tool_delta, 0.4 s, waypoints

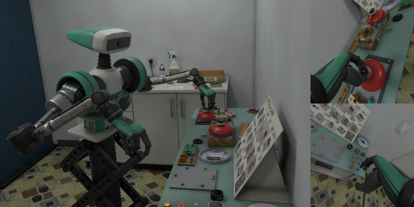R -98 455 999, 0 100 0, 92 0 -40, 49, tips 15 14 124, 24 79 125, 6 79 125, -10 40 66, -21 39 60. L 272 568 1828, 0 100 0, -62 0 79, 23, tips 15 -28 124, 24 -67 125, 6 -67 125, -10 -40 64, -21 -39 58. Base. Camera 648, -2 28 96, 100 7 0

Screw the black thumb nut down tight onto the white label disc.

R500500500500500500501t500500500i500500500m500500500l499500499 L500499500500500510484t502490497i499505499m500506498r500500494l500500495 B500500500
